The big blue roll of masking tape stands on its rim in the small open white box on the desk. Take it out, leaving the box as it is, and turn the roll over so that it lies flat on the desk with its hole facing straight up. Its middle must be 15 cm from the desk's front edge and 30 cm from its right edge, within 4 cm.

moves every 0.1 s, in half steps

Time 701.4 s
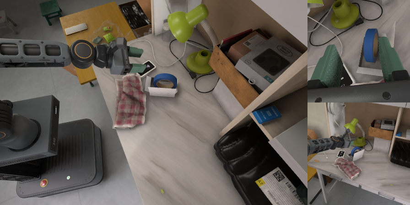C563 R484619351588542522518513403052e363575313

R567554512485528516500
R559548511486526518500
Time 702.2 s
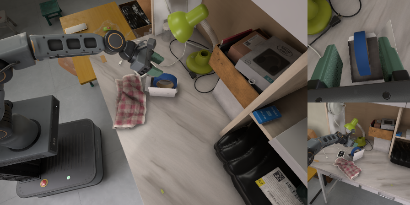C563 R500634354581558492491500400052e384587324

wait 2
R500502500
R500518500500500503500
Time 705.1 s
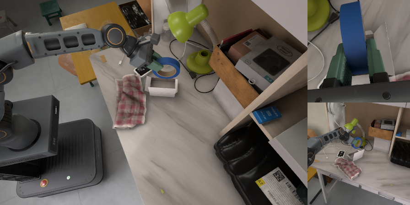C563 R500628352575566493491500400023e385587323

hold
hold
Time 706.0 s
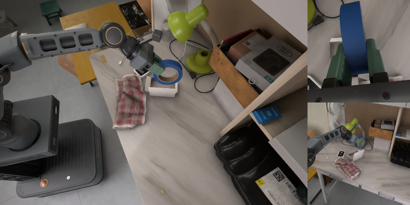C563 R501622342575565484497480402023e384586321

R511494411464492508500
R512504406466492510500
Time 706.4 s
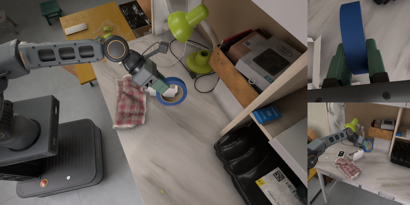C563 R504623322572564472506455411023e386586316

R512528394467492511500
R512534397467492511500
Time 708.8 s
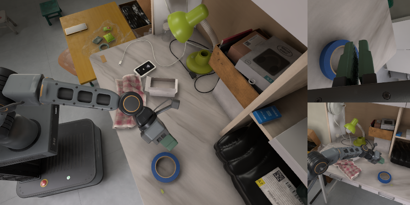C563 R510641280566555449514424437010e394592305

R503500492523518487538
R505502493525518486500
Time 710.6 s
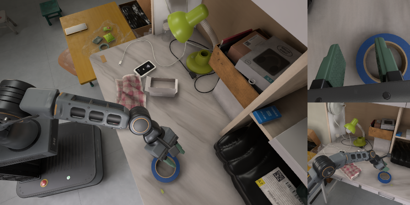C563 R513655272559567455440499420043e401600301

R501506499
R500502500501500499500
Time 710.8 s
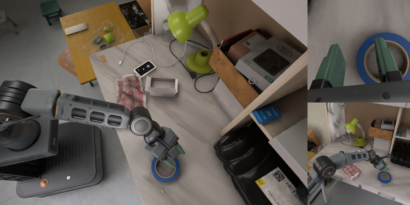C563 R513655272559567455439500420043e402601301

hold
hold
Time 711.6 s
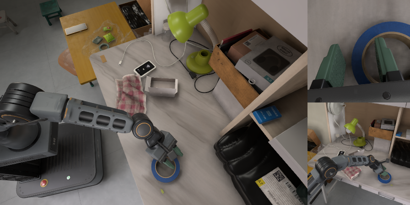C563 R513667273559567455440500420043e404604300

R500516500
R500506500
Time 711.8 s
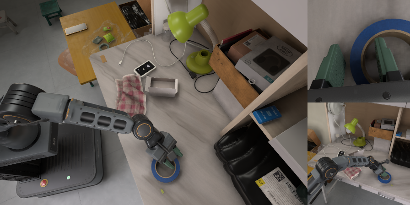C563 R513669273559567455440500420043e404604300

hold
R500498500500500500460
R500500500500500500460
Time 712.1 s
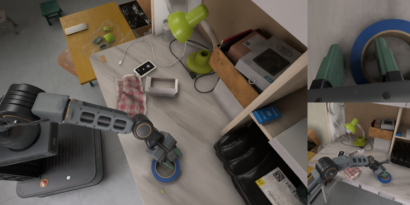C563 R513669273559567455440500420043e404604300

R500500500500500500460
hold
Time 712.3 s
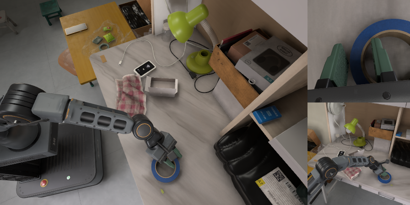C563 R513669273559567455440500420030e404604300

R500498500500500500465
hold
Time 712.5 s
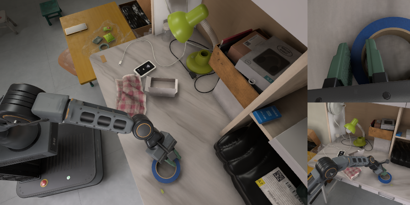C563 R513669273559567455440500420021e404604300

R500500500
hold
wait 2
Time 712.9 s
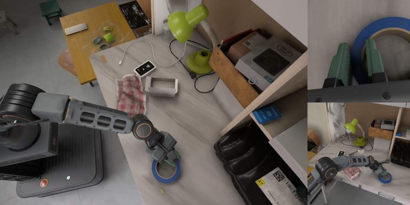C563 R513669273559567455440500420021e404604300

R506484497
R516472497
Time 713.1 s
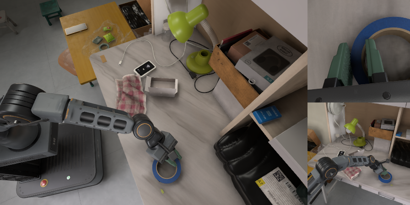C563 R514667272559567455440500420021e404604300

R534480493
R546502491
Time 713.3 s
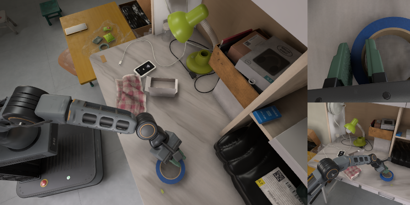C563 R518665272559567455440500420021e406607300

R536518492
R516520497
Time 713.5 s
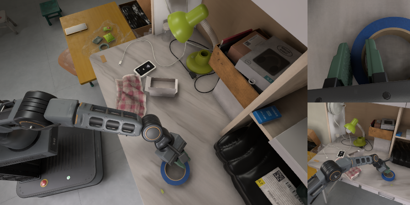C563 R522668271559567455440500420021e409613299

R504512499
hold
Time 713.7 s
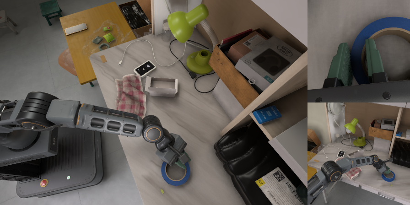C563 R522669271559567455440500420021e410614299

hold
R500500500500500500523
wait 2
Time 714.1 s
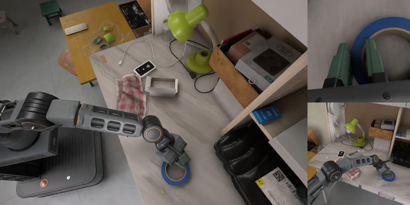C563 R522669271559567455440500420023e410614299

hold
hold
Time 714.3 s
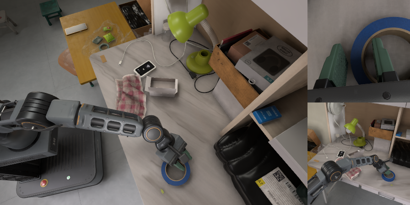C563 R522669271559567455440500420041e410614299

hold
R500498500
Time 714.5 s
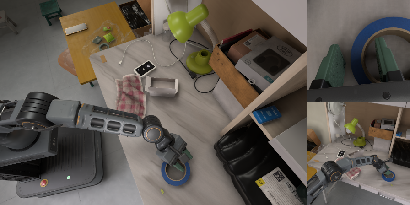C563 R522669271559567455440500420044e410614299

R499484501
R497466503500500500540
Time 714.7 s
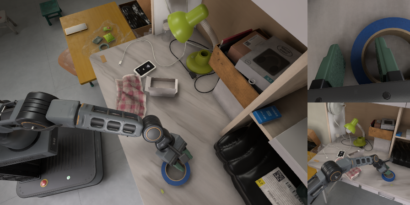C563 R522668271559567455440500420044e410614299

R493446504500500500540
R488432508500500500540
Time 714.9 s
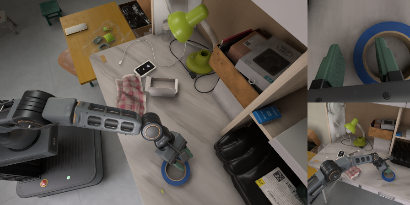C563 R521662271559567455440500420044e409611300

R482432513500500500540
R479440516500500500540
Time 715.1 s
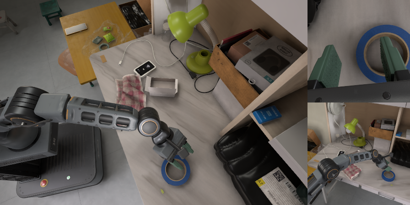C563 R519654273560567455440500420061e406607300

R482456513499500501533
R488472508
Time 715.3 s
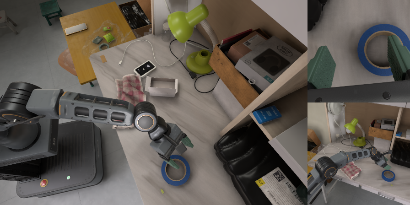C563 R517649274559567455440500420079e404603301

R496490504
R499496501
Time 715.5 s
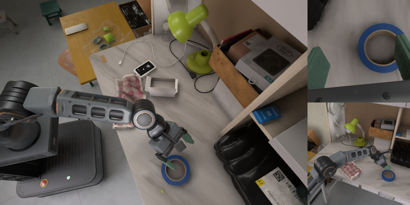C563 R517648275559567455440499420094e403602302

hold
hold
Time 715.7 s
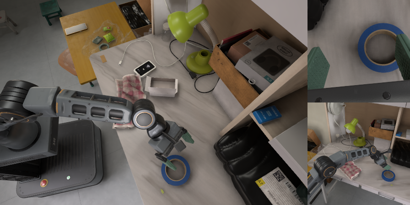C563 R517647275559567455440499420094e403602302

hold
hold
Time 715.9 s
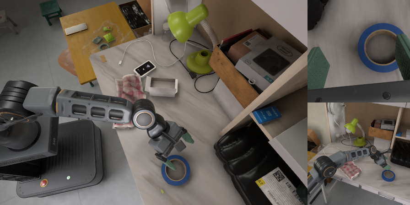C563 R517647275559567455440499420094e403602302

hold
hold
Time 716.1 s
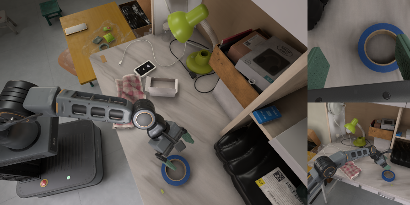C563 R517647275559567455440499420094e403602302

hold
hold
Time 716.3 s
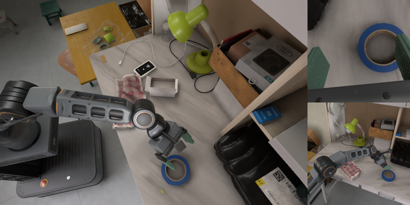C563 R517647275559567455440499420094e403602302

done
